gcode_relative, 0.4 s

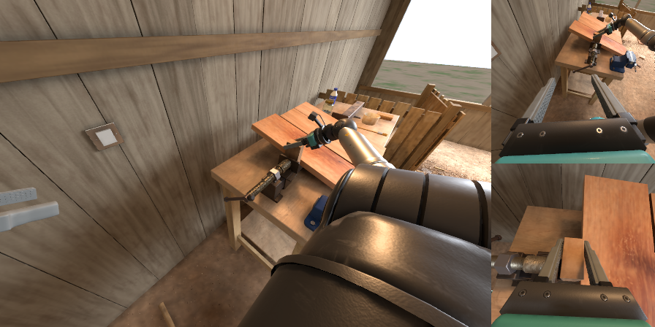R 338 -639 171, 79 -1 -62, -1 -100 1, 39. L 371 33 388, 19 -85 -49, -94 -29 15, 72. Camera 68 -63 569, 52 -56 -64, -73 -68 0

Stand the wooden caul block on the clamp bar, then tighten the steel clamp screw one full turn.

T1 G91 G1 X0.0 Y0.0 Z0.0 A0.0 B0.0 C0.0 S60.6
T2 G91 G1 X-2.9 Y-24.6 Z-30.7 A-17.1 B30.5 C0.4 S45.0
